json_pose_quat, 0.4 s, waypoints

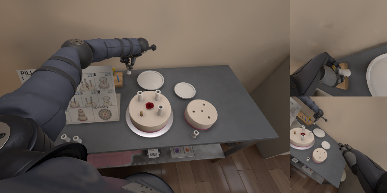R 444 -263 415, 0 1 -100, 83 56 1, 29, tips 55 104 74, 27 143 97, 4 154 102, -18 145 98, -40 123 85. L 661 403 112, -21 15 -97, -53 -85 -1, 11, tips 15 -26 124, 16 -61 125, 7 -44 64, -10 -41 57, -22 -42 52. Base. Head 25 53. Camera 118 31 663, 55 26 -80, 42 -91 0
{"right": {"position": [0.444, -0.263, 0.415], "rotation": [0.002, -0.467, -0.884, -0.007], "gripper": 0.029, "thumb": [0.055, 0.104, 0.074], "index": [0.027, 0.143, 0.097], "middle": [0.004, 0.154, 0.102], "ring": [-0.018, 0.145, 0.098], "little": [-0.040, 0.123, 0.085]}, "left": {"position": [0.661, 0.403, 0.112], "rotation": [0.042, -0.953, 0.273, 0.122], "gripper": 0.011, "thumb": [0.015, -0.026, 0.124], "index": [0.016, -0.061, 0.125], "middle": [0.007, -0.044, 0.064], "ring": [-0.010, -0.041, 0.057], "little": [-0.022, -0.042, 0.052]}, "base": [0.000, 0.000, 0.000], "head": [0.437, 0.923]}

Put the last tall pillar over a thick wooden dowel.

{"right": {"gripper": 0.030, "thumb": [0.056, 0.104, 0.074], "index": [0.026, 0.143, 0.097], "ring": [-0.017, 0.145, 0.098]}, "left": {"position": [0.652, 0.396, 0.201], "rotation": [0.059, -0.902, 0.411, 0.115], "gripper": 0.000, "thumb": [0.016, -0.038, 0.121], "index": [0.018, -0.050, 0.122], "middle": [0.007, -0.045, 0.063], "ring": [-0.011, -0.042, 0.057], "little": [-0.022, -0.042, 0.051]}}
